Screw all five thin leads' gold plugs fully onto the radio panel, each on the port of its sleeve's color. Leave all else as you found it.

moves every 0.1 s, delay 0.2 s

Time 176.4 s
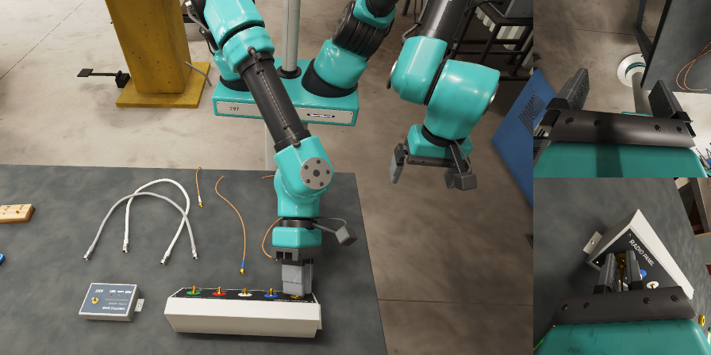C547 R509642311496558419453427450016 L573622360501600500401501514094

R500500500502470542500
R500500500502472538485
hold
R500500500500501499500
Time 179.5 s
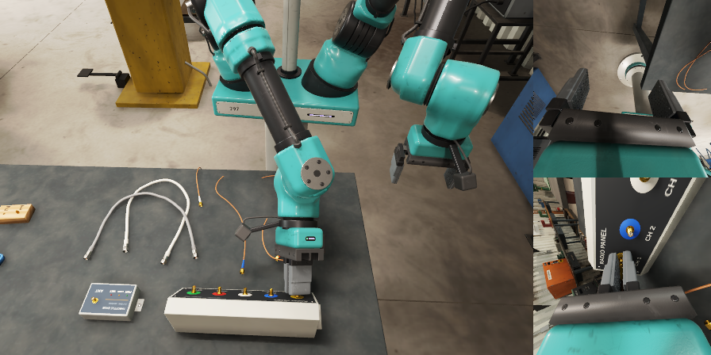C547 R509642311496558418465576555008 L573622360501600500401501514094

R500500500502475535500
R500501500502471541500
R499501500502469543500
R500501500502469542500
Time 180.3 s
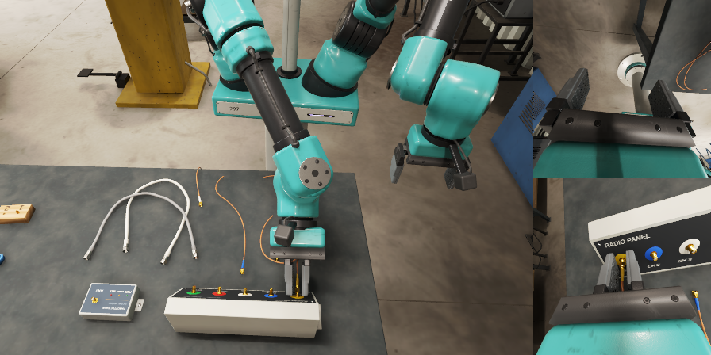C547 R509642311497558419400499503016 L573622360501600500401501514094

R500500500502470542500
R500500500502470542500
R500500500502470542500
R500500500502470542500
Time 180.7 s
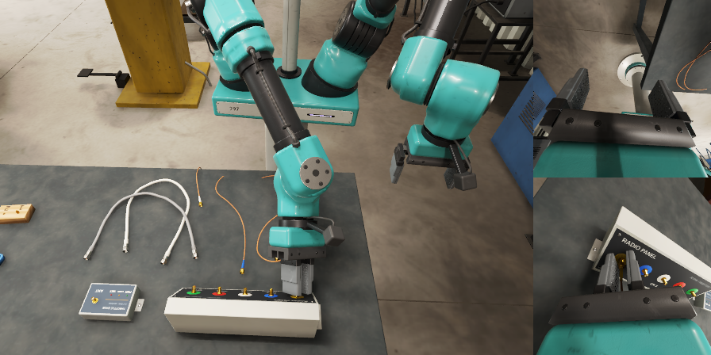C547 R509642311496558419430441461016 L573622360501600500401501514094

R500500500502470542500
R500500500502469543500
R500500500501472539485
hold
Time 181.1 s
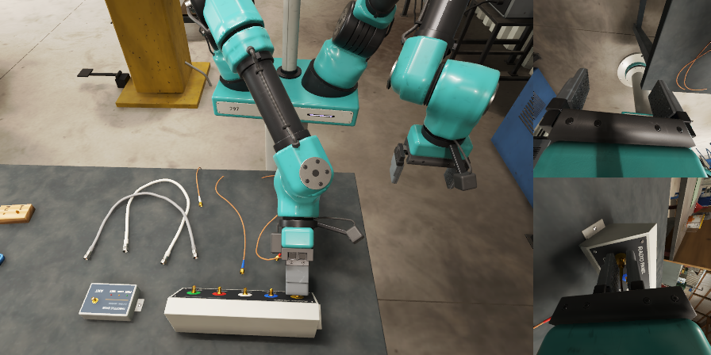C547 R509642311496558419501419442016 L573622360501600500401501514094

R500500500500501498500
R500499500499516478500
R500499500499526464500
R500499500498529459500
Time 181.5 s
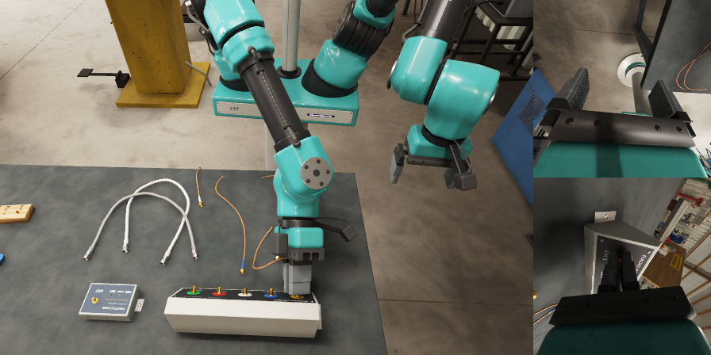C547 R509642311496558418541426446008 L573622360501600500401501514094

R500499499498530458500
R500499499498530458500
R500499499498530458500
R500499499498530457500
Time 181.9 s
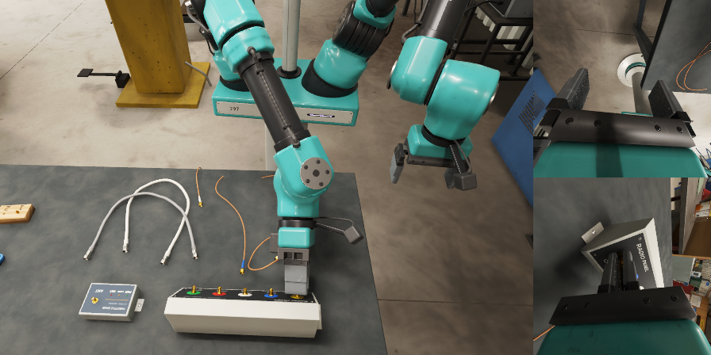C547 R509642311496558419467422446008 L573622360501600500401501514094

R500499499498530458500
R500498499498530458500
R500498499498530458500
R500498499498531457500
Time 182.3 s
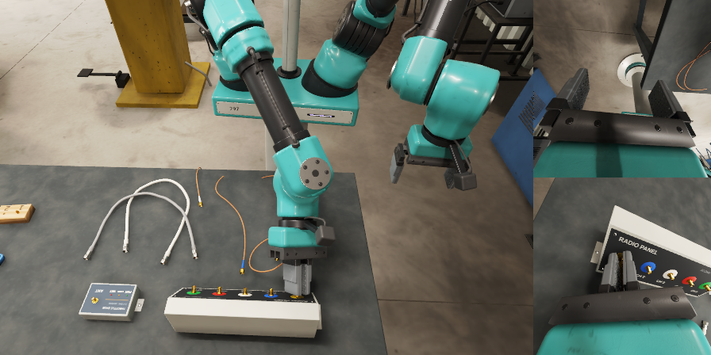C547 R509642311496558419410463478008 L573622360501600500401501514094

R500498499498531457500
R500498499498530458500
R500498499498530458500
R500498499498531457500
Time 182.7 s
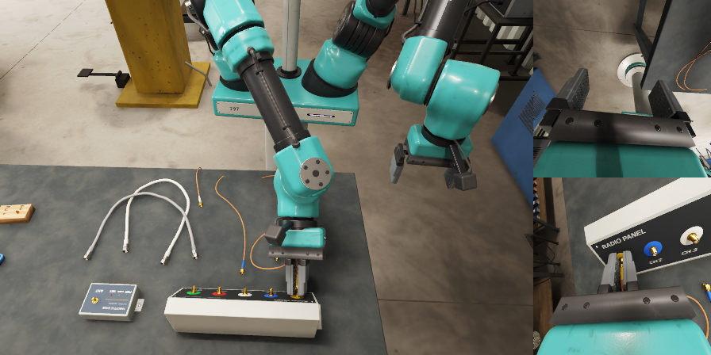C547 R509642311496558419403519518008 L573622360501600500401501514094

R500498500498528461510
R500499500499514480508
R500499500500499501500
R499501500501485522500
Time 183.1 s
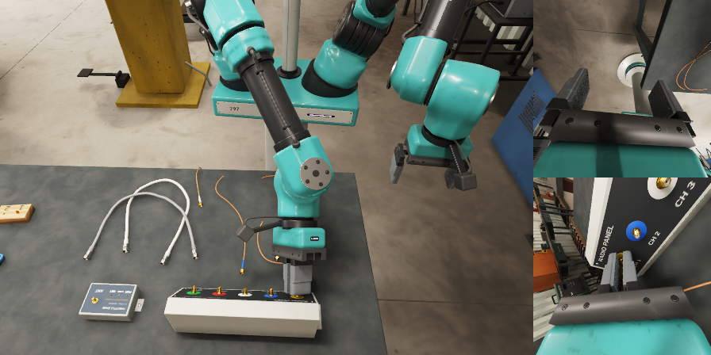C547 R509642311496558419456572553009 L573622360501600500401501514094

R500500500501475536500
R500500500502470542500
R500500500502469543500
R500500500502470542500
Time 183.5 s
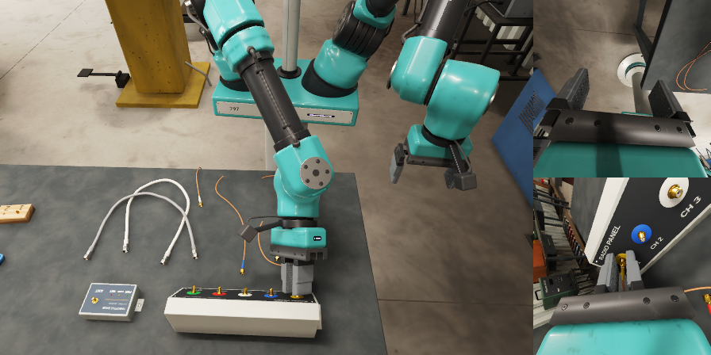C547 R509642311496558418431557544016 L573622360501600500401501514094

R500500500502470542500
R500500500502470542500
R500500500501470542500
R500500500501469542500
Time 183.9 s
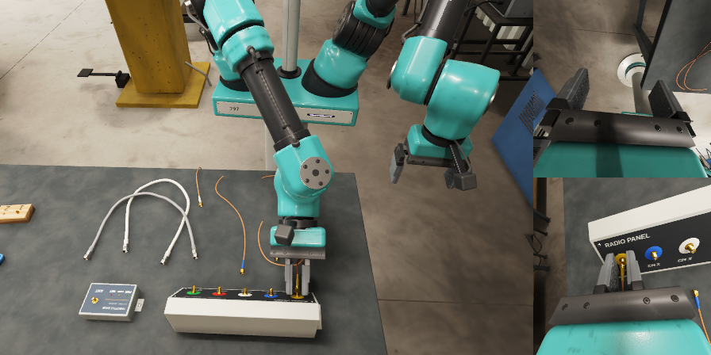C547 R509642311496558419400499504016 L573622360501600500401501514094

R500500500502469543500
R500500500502470543500
R500500500502470543500
R500500500502470542500
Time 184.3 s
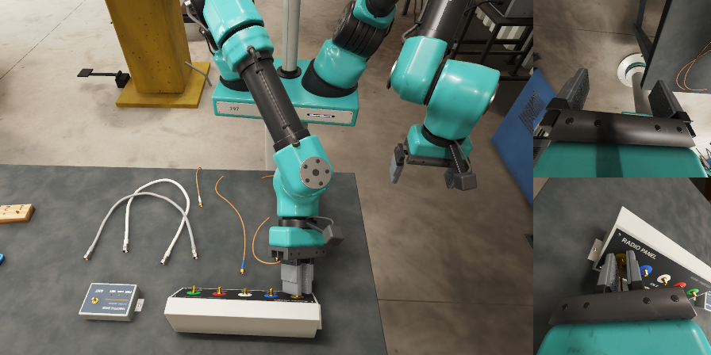C547 R509642311497558419430441461016 L573622360501600500401501514094

R500500500502470542500
R500500500502470542500
R500500500501472539485
hold
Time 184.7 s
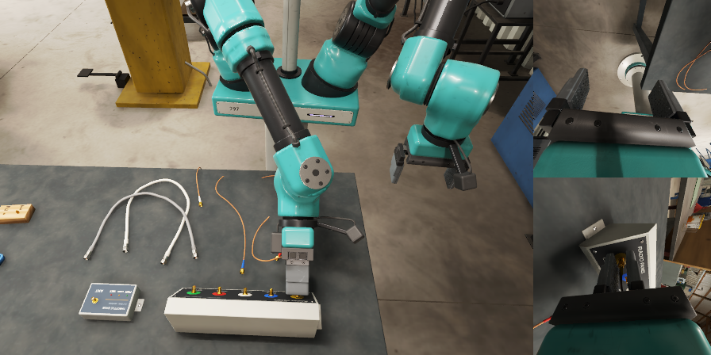C547 R509642311496558419501419442016 L573622360501600500401501514094

R500500500500501498500
R500499499499516478500
R500499499499526464500
R500499499498530458500
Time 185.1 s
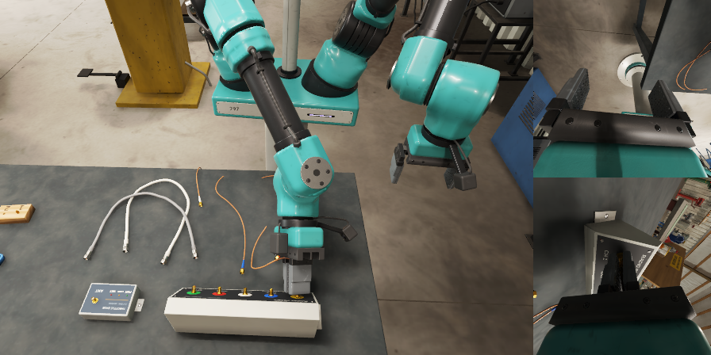C547 R509642311496558418538425445008 L573622360501600500401501514094

R500499499498531457500
R500499499498530457500
R500499499498530457500
R500499499498531457500
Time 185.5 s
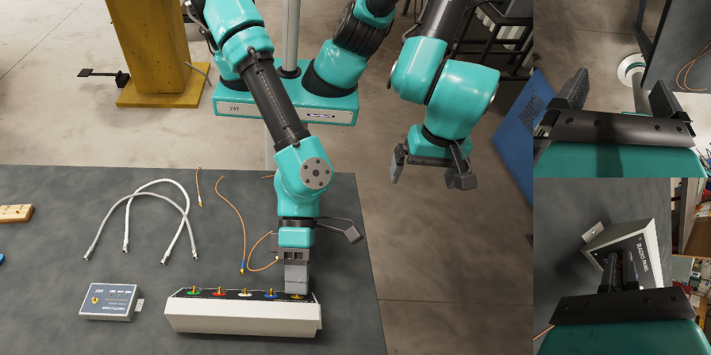C547 R509642311496558419468422446008 L573622360501600500401501514094

R500499499498531457500
R500499499498531457500
R500499499498531457500
R500499499498531457500
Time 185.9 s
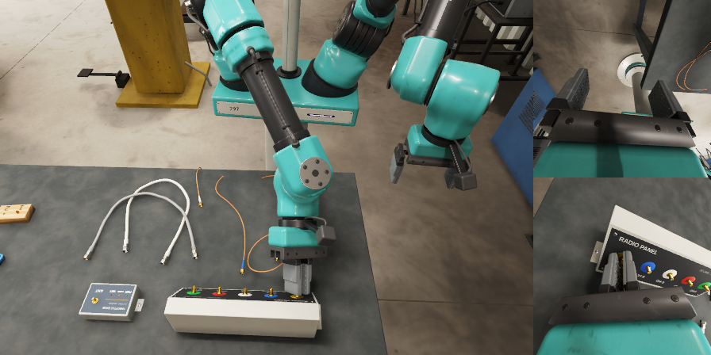C547 R509642311496558419410463477008 L573622360501600500401501514094

R500499499498531457500
R500499499498531457500
R500499499498531457500
R500499499498531457500
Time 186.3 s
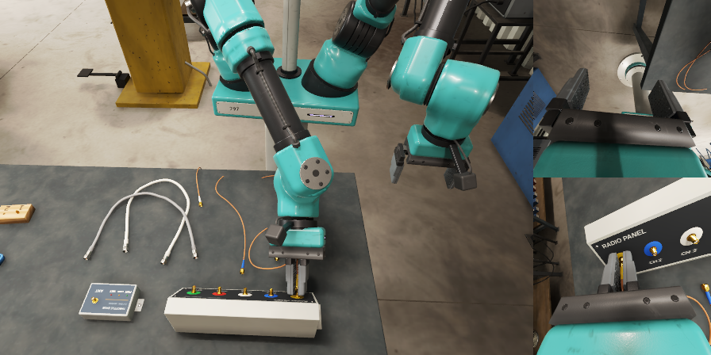C547 R509642311496558419406525522008 L573622360501600500401501514094

R500499499498529460500
R499499499499518475500
hold
hold
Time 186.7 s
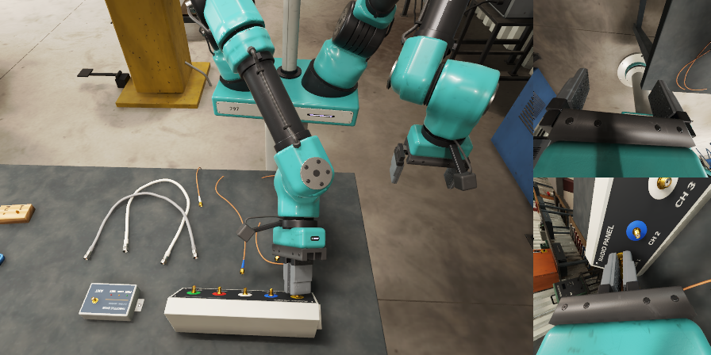C547 R509642311496558419456572554008 L573622360501600500401501514094

hold
R500499499500498503510
R500499499500493510508
R499499499501483523500
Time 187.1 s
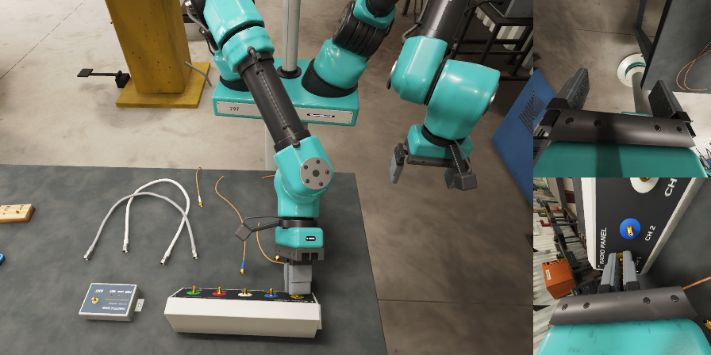C547 R509642311496558419465575556008 L573622360501600500401501514094

R500500500501475535500
R500500500501471541500
R500500501502470543500
R499500500502470543500
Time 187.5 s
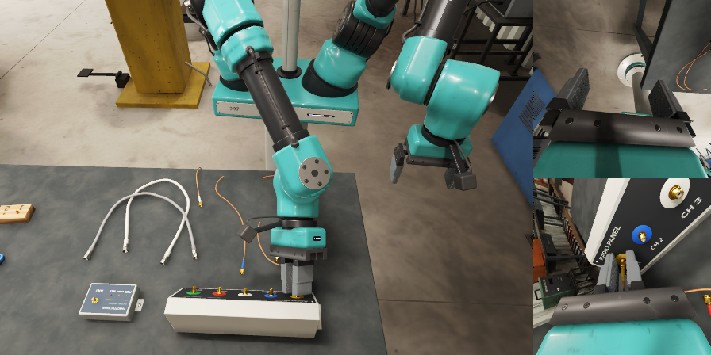C547 R509642311496558418431557544016 L573622360501600500401501514094

R500500500502469543500
R500500500502470542500
R500500500502470542500
R501500500502469543500
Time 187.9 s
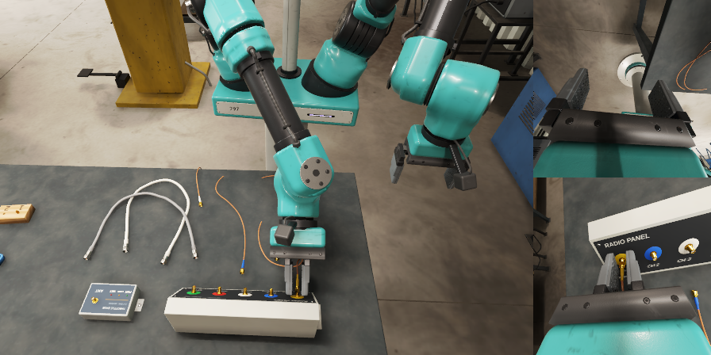C547 R509642311496558419400498503016 L573622360501600500401501514094

R500500500502469542500
R500500500502470542500
R500500500501470542500
R500500500501470542500
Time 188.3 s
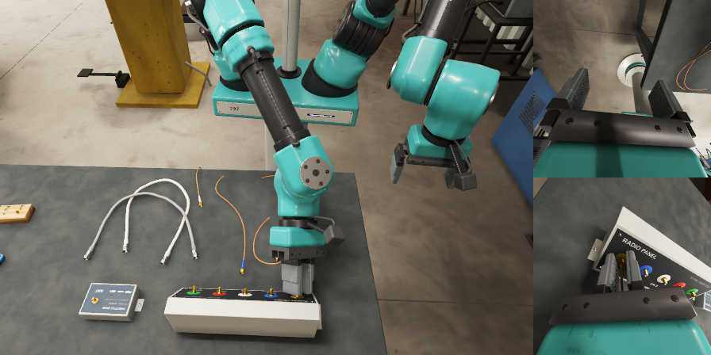C547 R509642311497558419430441461016 L573622360501600500401501514094

R500500500502470542500
R500500500502470543500
R500500500502472539485
R500500500501485521500
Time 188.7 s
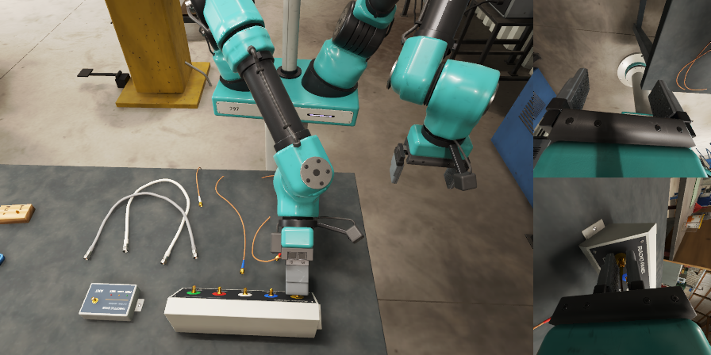C547 R509642311496558419500418442016 L573622360501600500401501514094

R500500500500501499500
R500499499499516478500
R500499499498526464500
R500499499498529458500
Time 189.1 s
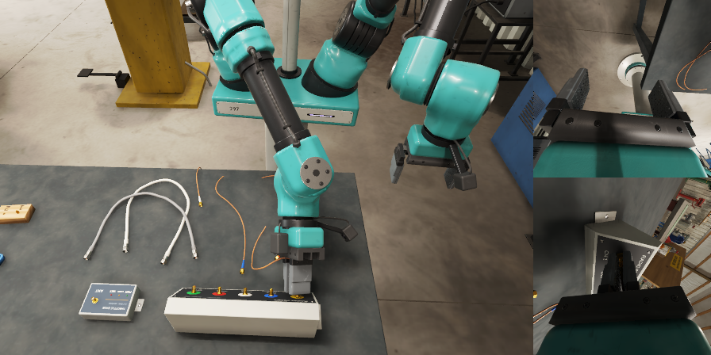C547 R509642311496558419538426445008 L573622360501600500401501514094

R500499499498530457500
R500499499498531457500
R500499499498531457500
R500499499498531457500
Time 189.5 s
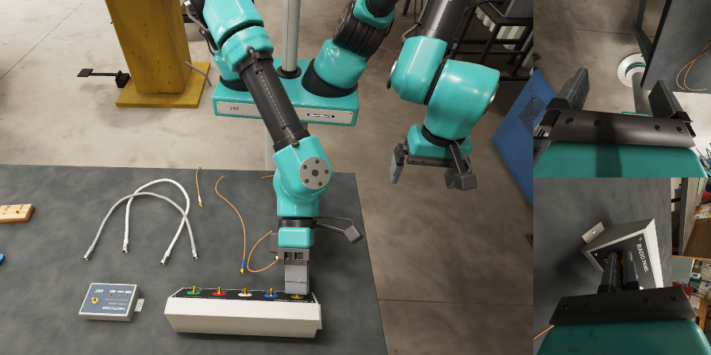C547 R509642311497558419468422446008 L573622360501600500401501514094

R500499499498531457500
R500499499498531457500
R500499499498531457500
R500499499498531457500
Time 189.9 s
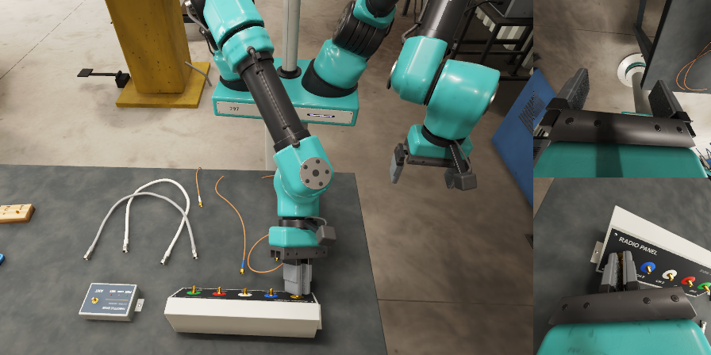C547 R509642311496558419410462477008 L573622360501600500401501514094

R500499499498531456500
R500499499498531457500
R500499499498531457500
R500499499498531457500
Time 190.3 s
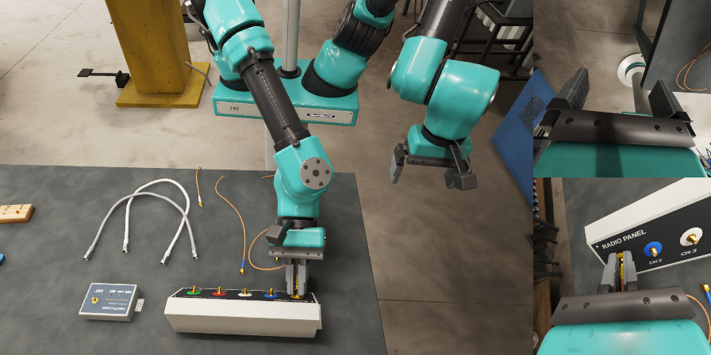C547 R509642311496558419406525522008 L573622360501600500401501514094

R500499499498528460510
R500499499499515479508
R500499499500500501500
R500500500501485521500
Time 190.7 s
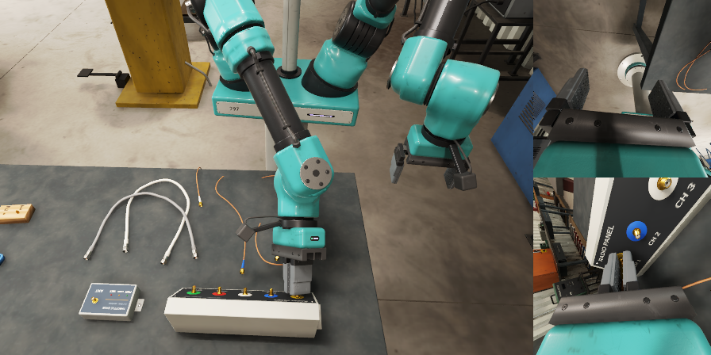C547 R509642311496558419456572553008 L573622360501600500401501514094

R500500501501474535500
R500500500502470541500
R500500500502470543500
R500500500501470543500
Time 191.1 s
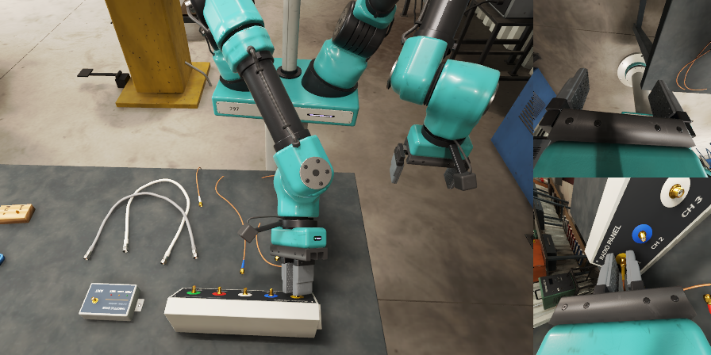C547 R509642311497558418431557543016 L573622360501600500401501514094

R500500500502470543500
R500501500502470542500
R500500500502470542500
R500500500502470542500
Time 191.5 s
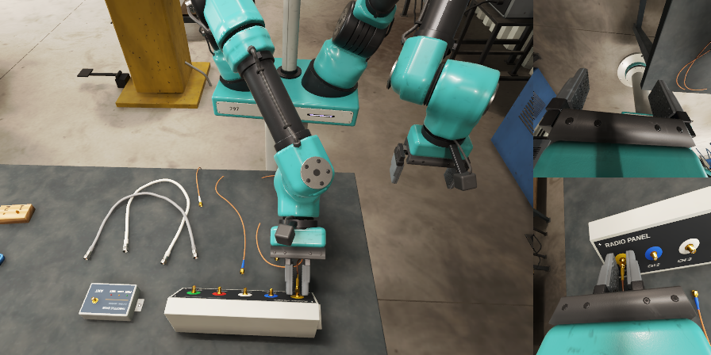C547 R509642311496558418401506509016 L573622360501600500401501514094

R500500500502470542500
R500500500502470542500
R500500500502469542500
R500500500502469542500
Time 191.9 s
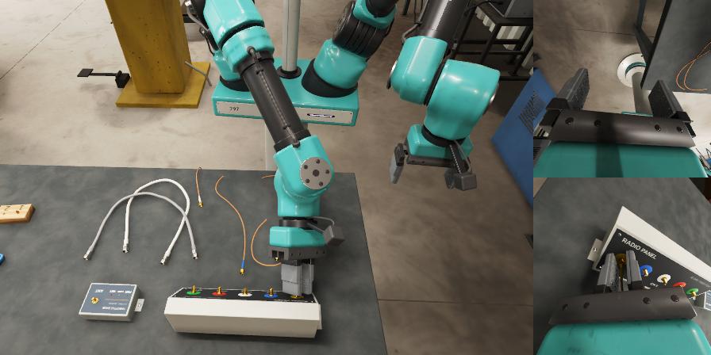C547 R509642311496558419423447466016 L573622360501600500401501514094

R500500500501470542500
R500500500501470543500
R500500500502472539485
hold
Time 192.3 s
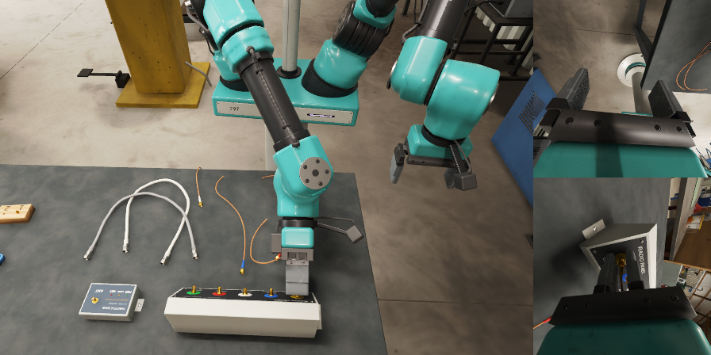C547 R509642311496558418501418442016 L573622360501600500401501514094

R500500500500501499500
R500499499499516479500
R500499499498526464500
R500499499498530458500
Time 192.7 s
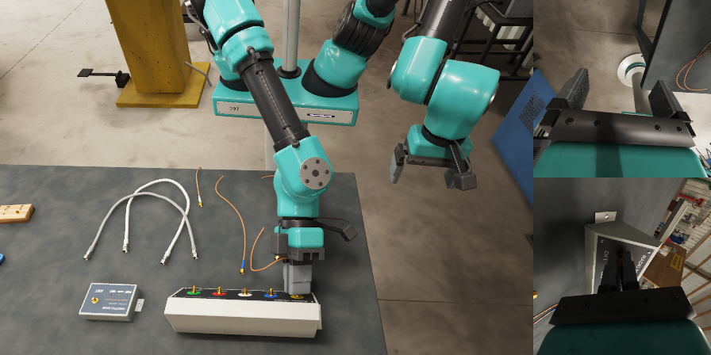C547 R509642311496558419538426445008 L573622360501600500401501514094

R500499499498531457500
R500499499498531457500
R500499499498530457500
R500499499498531457500
